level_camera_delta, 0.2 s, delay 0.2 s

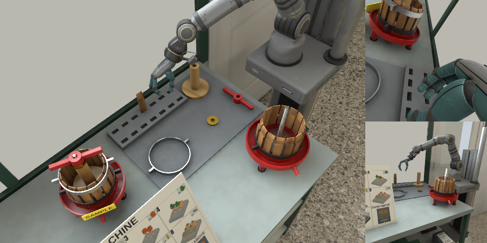R -111 842 758, 7 97 -24, -96 0 -29, 27, tips 12 19 105, 20 59 105, 5 59 105. Base. Camera 1024, -5 80 59, 100 6 0

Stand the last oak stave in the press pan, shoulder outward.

R439509528495564500501t500499500i500499500m500500500 B500500500
